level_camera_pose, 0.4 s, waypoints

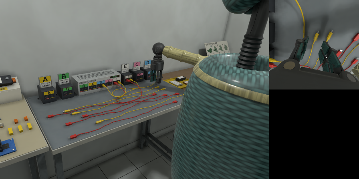R 184 532 1353, 1 100 0, 64 0 -77, 44. Base. Camera 598, 2 41 91, 100 -6 0
R546633588501600500564500423044 B500500500

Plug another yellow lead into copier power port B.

R546633586501600500559500419044
